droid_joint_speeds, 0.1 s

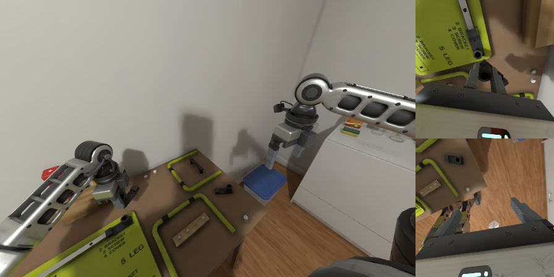R joints 68 93 -56 123 97 -99 32, 310 -389 273, 0 0 -100, 0 -100 0, 110. L joints 52 15 -47 80 -134 108 -60, 500 109 120, 0 0 -100, 97 -22 0, 25. Torso joints 469. Base. Head -25 34. Camera 120 -38 561, 75 -36 -55, -43 -90 0

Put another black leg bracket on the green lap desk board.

[-0.01, 0.01, -0.01, -0.03, 0.00, 0.02, -0.03, 0.00, 0.01, -0.02, -0.01, -0.03, -0.01, 0.00, 0.00, 1.00, 0.000, -0.034, 0.001, 0.18, 0.00, 0.00]
